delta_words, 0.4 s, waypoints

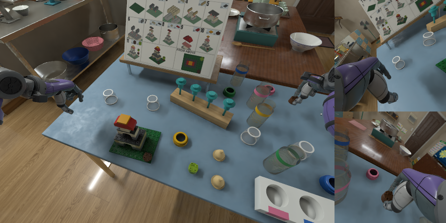R 520 441 411, 0 100 1, 52 -1 86, 14, tips 15 26 124, 16 67 125, 6 44 66, -10 41 57. L -340 420 361, 0 100 0, -26 0 -97, 27, tips 14 -18 124, 15 -76 125, 7 -43 74, -10 -41 66. Base. Head 0 52. Camera 1279, 0 79 62, 100 0 0

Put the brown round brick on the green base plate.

R left 71 up 84 near 15 ccw 13 close 14t502517495i502483495m500501497r500503498 L right 0 tipaway 0 close 1t500500500i500500500m500500500r500500500 B500500500
